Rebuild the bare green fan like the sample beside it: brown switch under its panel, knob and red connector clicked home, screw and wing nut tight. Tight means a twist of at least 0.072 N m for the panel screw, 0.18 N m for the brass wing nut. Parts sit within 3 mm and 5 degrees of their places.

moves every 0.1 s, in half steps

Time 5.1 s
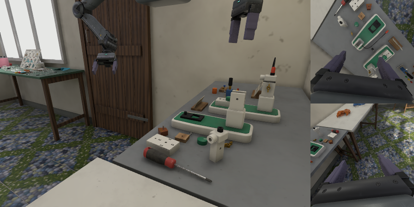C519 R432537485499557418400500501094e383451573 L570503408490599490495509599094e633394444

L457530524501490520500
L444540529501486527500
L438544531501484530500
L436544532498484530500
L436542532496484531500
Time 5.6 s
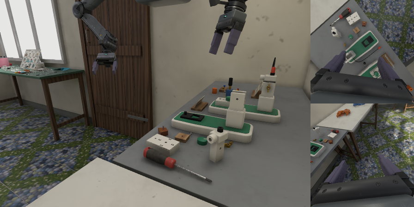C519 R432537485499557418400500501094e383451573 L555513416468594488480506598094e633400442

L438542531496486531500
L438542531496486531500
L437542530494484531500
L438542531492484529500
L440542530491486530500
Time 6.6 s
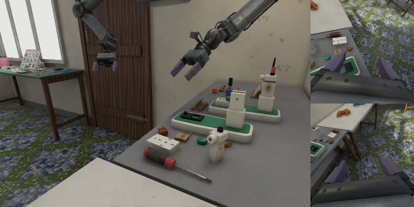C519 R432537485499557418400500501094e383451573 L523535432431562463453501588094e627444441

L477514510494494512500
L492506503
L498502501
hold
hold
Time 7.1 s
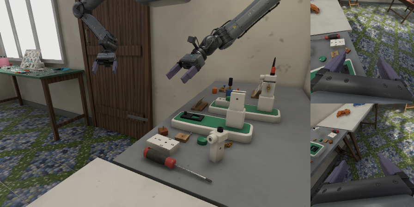C519 R432537485499557418400500501094e383451573 L520537433429557459450500587094e625451443

hold
B501499503
B503497509
B505495517
L499500498 B507493524
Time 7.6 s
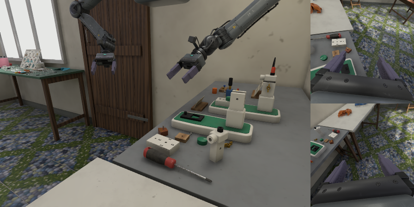C519 R432537481502557418400500497094e380451569 L521537433430557457447500585094e625450446

B509490530
B511488535
B512487541
B514486548
B516484554
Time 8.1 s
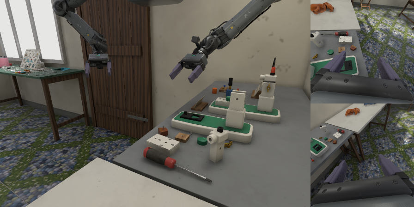C519 R430537469513557419401500484094e367451547 L525537433437557448436500577094e627450461

B518482558
B520481562
B521480567
B522478571
B523477574
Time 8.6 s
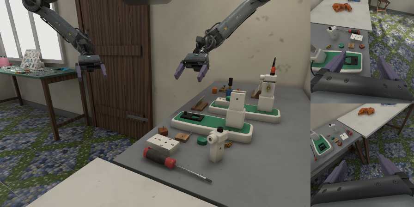C519 R432537442535557426410500457094e351451506 L533537434453557433418500557094e624450486

B524477577
B525477580
B525476582
R500500500501500502500 B526475583
B526475583
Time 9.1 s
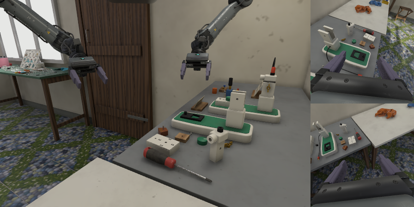C519 R443537415556558440427500432094e346451451 L541538438476557422404500529094e612450515

B526475583
B526475582
B526476582
B525476581
B524476579
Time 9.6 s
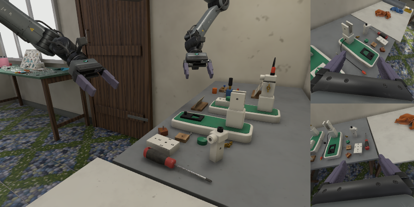C519 R462537392572557461452500412094e359451395 L548537444502557418400500498094e592450540

B524477576
B523478573
B522479569
B520480565
B518482561
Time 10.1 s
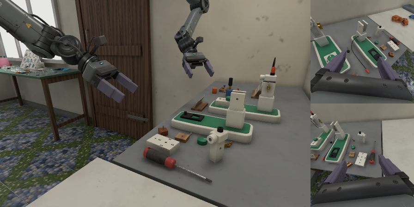C519 R483537377580558481477500403094e383451352 L552537451524557422404500471094e568450555

B517483556
B516485551
B514486545
B512488539
B510490533
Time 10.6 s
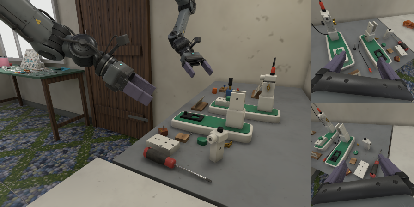C519 R499537371582558495495500400094e407451328 L554537456537557427411500455094e550450561

B507492526
B505493520
B504495514
B502498507
hold
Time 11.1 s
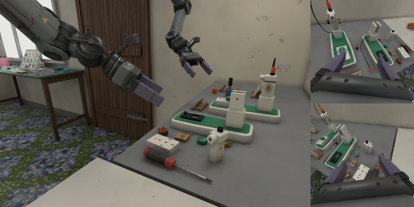C519 R504537370582558500500500400094e416451320 L555537458541557429414500450094e543450563

hold
hold
hold
hold
R499500498 L499500498500500500496
R491502489 L488504484500504500500
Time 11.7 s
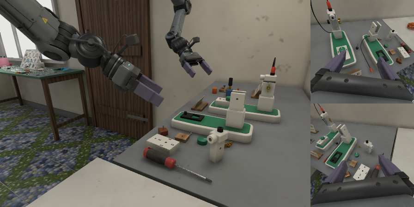C519 R504537370582558500500500400094e416451320 L554537458541557429414500450094e543451563

R483504475 L472508468500510500488
R468506454 L453514448500514500500
R460506440 L441518432500518500490
R457508440500502500500 L435526424500522500500
R465508449 L437530427500522500493
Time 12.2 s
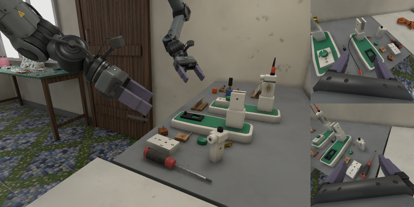C519 R496539359582558500500500400094e411442318 L543541445532557425408500461074e541462556

R477504465 L440534430500520500500
R487502477 L437536430500518500493
R494502489 L440538430500514500500
L442540434501508502496
R500500500 L444542432
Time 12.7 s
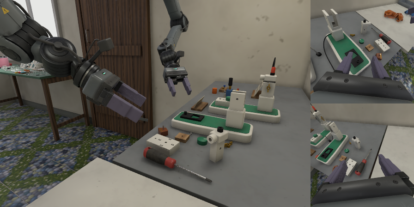C519 R492540352582557499499500400094e409439318 L527551425520557420403501476056e536478542

L444544432
L443546435500500500500e461550429
L446548438
L451548442
L457544450
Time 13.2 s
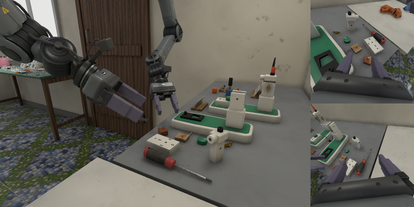C519 R492540352582557499499500400094e409439318 L511565405519557420403500477056e524491523

L470532465
L482520481
L491510492
hold
hold
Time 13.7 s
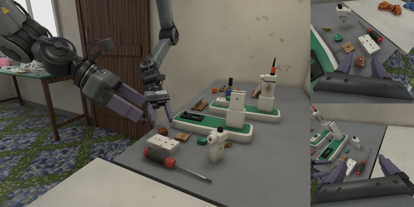C519 R492540352582557499499500400094e409439318 L506570400519557420403500477056e520494516

hold
hold
L505510496
L507522492500500500492
L506528488
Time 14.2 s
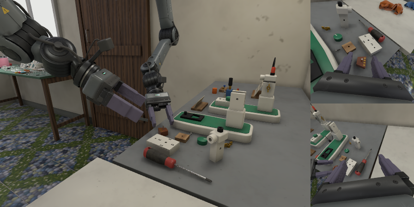C519 R492540352582557499499500400094e409439318 L507573399519557420403500477056e519495514

L503530488500502500488
L501524492
L502514496
L500506497
hold
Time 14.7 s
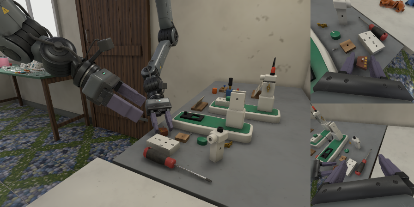C519 R492540352582557499499500400094e409439318 L507578397519557420403500477044e518495510

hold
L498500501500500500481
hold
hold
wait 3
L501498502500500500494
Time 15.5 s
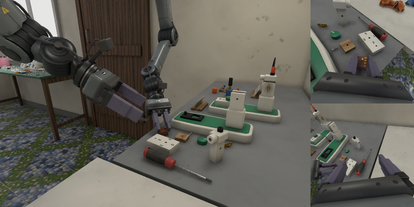C519 R492540352582557499499500400094e409439318 L507578397519557420403500477029e518495510

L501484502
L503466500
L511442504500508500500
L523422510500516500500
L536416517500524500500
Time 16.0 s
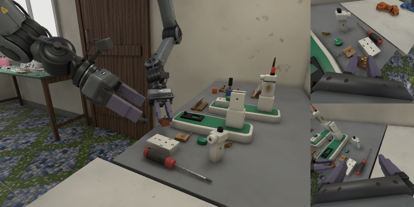C519 R492540352582557499499500400094e409439318 L509566398514558419401500483029e526492517

L542420521498528501500
L545434521498532501504
L546452522500534500500
L548470526500534500500
L548486526498534501500
